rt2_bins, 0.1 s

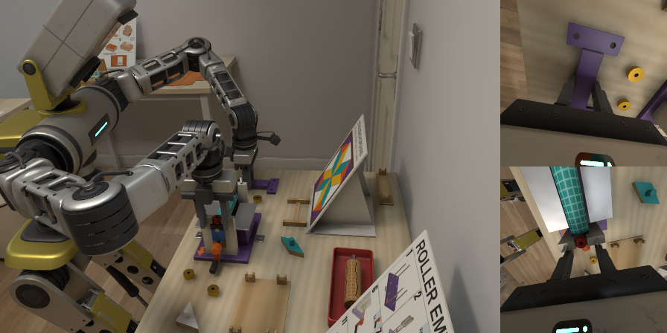R 373 -136 913, 0 0 -100, 99 -14 0, 41. L 422 183 814, 0 0 -100, -14 -99 0, 31. Base. Camera 535 -863 1456, -9 87 -49, 100 5 -8

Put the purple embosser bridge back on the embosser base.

0 127 127 139 128 128 128 172 128 128 135 128 128 126 255 128 128 128
